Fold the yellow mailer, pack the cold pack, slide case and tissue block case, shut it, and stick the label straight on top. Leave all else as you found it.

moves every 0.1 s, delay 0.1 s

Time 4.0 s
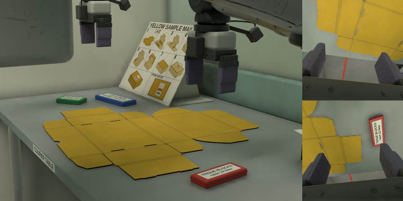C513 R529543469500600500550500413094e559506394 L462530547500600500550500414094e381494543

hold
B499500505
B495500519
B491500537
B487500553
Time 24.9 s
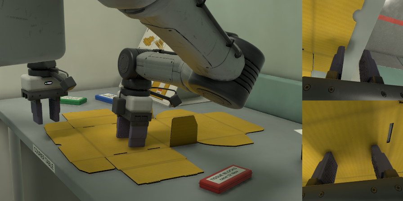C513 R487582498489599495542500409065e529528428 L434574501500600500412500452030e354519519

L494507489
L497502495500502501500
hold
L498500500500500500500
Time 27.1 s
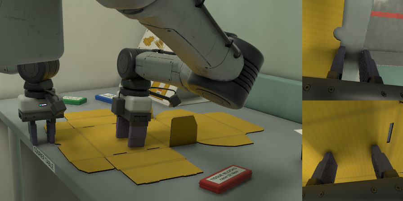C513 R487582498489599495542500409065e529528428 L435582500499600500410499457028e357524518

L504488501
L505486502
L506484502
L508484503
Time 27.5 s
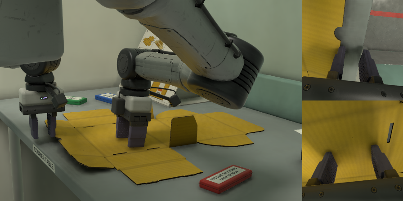C513 R487582498490599495542500409065e529528428 L436577500499600500410499457029e357523519

L507486502
L498497497
L488510492
L488520493
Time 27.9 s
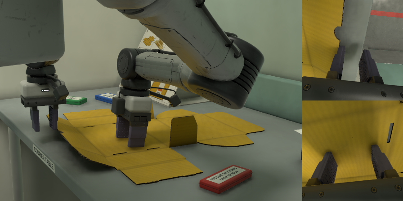C513 R487582498489599495542500409065e529528428 L435576500500600500410500457030e356521519

L494522497
L502514500
L506503502
L507490503
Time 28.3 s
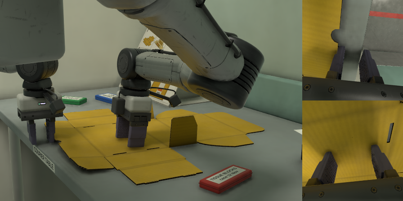C513 R487582498489599495542500409065e529528428 L435582500500600500409500458029e356524518

L509481504
L513477506
L517478508
L522482510
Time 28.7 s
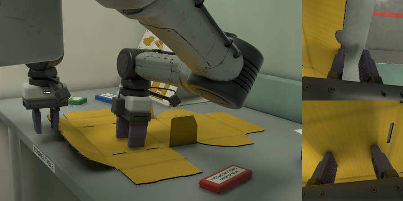C513 R487582498490599495542500409066e529528428 L440572502499600500409499458027e360523520

L525487511
L527491511
L529495511
L528501512
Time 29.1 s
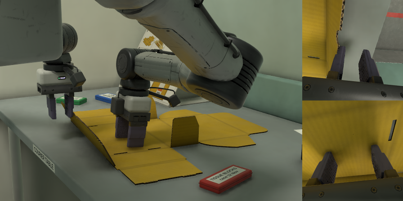C513 R486582498489599495542500409066e529528428 L449568506500600500409500458029e369524523

L524502511
L522506510
L521511510
L518516509
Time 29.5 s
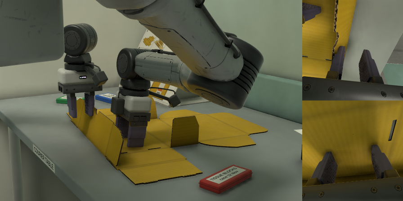C513 R486582498489599495542500409066e529528428 L459570511500600500409500458030e378527523

L514518507
L507513504
L500505500
L490494496
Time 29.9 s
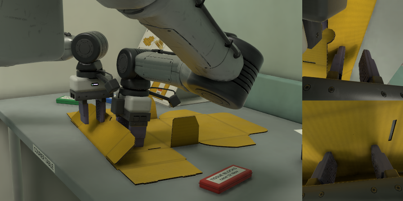C513 R486582498489599495542500409066e529528428 L463574513501600500409501458029e382529523

L480485491
L468482485
L459486483
L453494487
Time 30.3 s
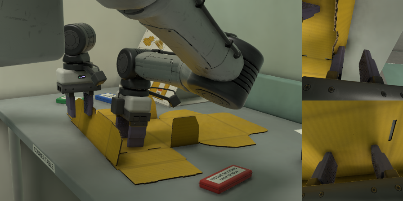C513 R486582498489599495542500409066e529528428 L452567508501600500409501457030e371525523

L450502496
L456508513
L464511529
L472512539
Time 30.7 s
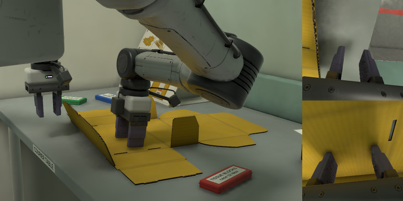C513 R486582498489599495542500409066e529528428 L434570513500600500410500457030e353514521

L476511540
L480510535
L484508528
L491504515
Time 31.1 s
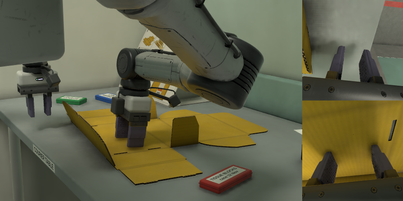C513 R486582498489599495542500409066e529528428 L426574529500600500410500457030e347508520

L496501504
L498501499
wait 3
L499501498
hold
hold
